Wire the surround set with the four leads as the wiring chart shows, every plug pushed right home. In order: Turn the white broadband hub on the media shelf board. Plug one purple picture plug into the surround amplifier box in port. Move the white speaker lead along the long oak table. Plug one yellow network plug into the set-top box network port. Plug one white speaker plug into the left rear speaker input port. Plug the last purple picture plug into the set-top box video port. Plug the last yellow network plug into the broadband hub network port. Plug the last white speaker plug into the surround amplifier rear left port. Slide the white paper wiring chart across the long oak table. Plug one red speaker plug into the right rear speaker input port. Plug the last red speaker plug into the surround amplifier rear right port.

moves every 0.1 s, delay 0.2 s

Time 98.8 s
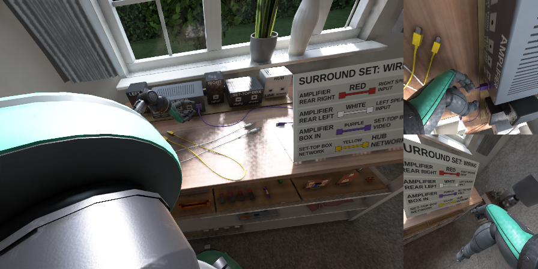C545 R602561299500600500578500562096t515488623i521606624m504606625r487607622l472604602e564580236 L481601406581516557512401511028t515475624i523431625m506431625r490459566l479461559e419580301 E552540

L500490500
hold
L500499500
hold
R500499499 L500499500
R500493499e501493498 L500494500e507501500
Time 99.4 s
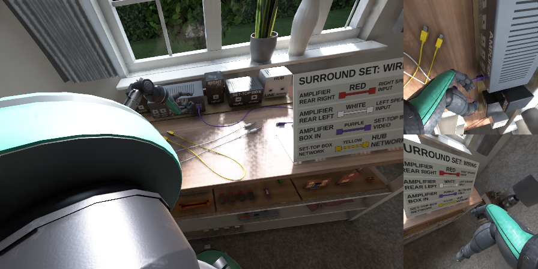C545 R602561299500600500578500562096t515488623i521606624m504606625r487607622l472604602e564580236 L481592406581516557512401511029t515475624i523431625m506431625r490459566l479461559e418578303 E552540

R499484499e499484497 L500485500e514501499
R499476499501500499500e496476498 L500477499500500499500e517496499
R499473499e495473499 L499474499e518493500
R500474500500500500500e495472500 L500474500e517490501
R500478501e495474499 L500477500e516488501
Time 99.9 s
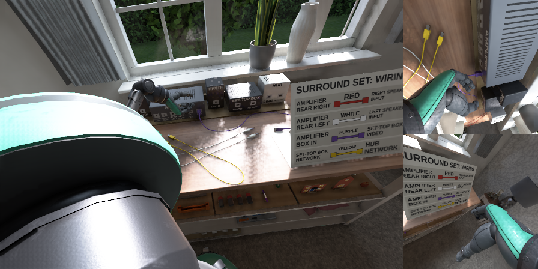C543 R604560300500600501578499562096t515488623i521606624m504606625r487607622l472604602e566579238 L483591408581515556511401510029t515475624i523431625m506431625r490459566l479461559e427585306 E552540

R500482501e495477497 L501482500e516488500
R501486500e494480496 L501486500500500501500e517489499
R501493500e494486496 L500493499e519494498
L500498499e514500499
Le506502500
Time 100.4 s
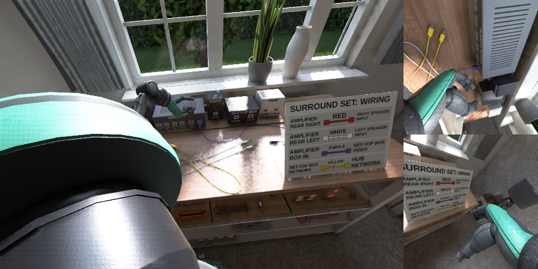C542 R608562303500600501578500562096t515488623i521606624m504606625r487607622l472604602e567579239 L487593411581516556512401510029t515475624i523431625m506431625r490459566l479461559e437591308 E552540

hold
R500498500500500500500
hold
B502499500
L500499500 B506496500
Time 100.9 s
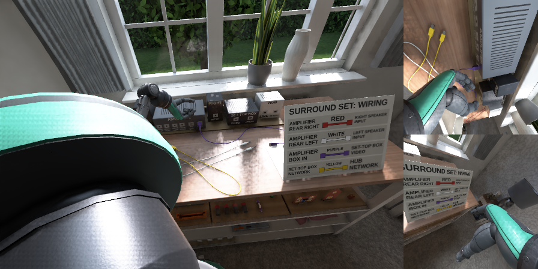C542 R608563303500600501578500562096t515488623i521606624m504606625r487607622l472604602e566579238 L487594411581516556512401510029t515475624i523431625m506431625r490459566l479461559e441592308 E552540

B511492500
B517489500
B523485500
B528482500
B532479500
